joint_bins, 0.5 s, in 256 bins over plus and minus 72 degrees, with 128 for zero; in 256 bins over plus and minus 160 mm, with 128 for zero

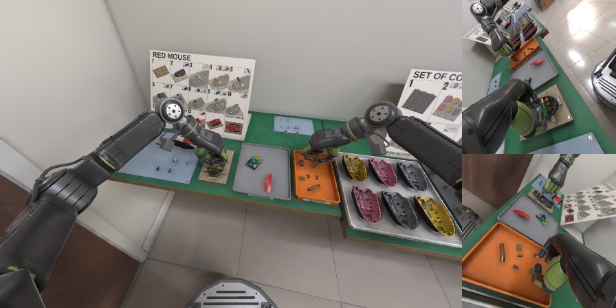R joints 60 58 -60 85 104 -71 -56, 498 -285 44, 0 -1 -100, 28 96 -1, 6, tips 17 32 107, 18 62 108, 6 44 74, -10 40 66, -22 39 60. L joints 60 27 -56 83 88 -79 -51, 495 61 39, 2 1 -100, 10 100 1, 8, tips 17 -31 106, 18 -62 108, 7 -44 74, -10 -40 66, -21 -39 59. Torso joints 381. Base. Head 0 48. Camera 102 -2 523, 67 0 -74, 0 -100 0

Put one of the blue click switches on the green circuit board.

128 128 128 128 128 128 128 14 128 128 128 128 128 128 128 128 128 128 128 128 128 128 128 121 143 131 148 112 140 164 0 128 128 129 129 128 128 128 128 128 128 128 128 128 129 128 128 128 128 128 128 128
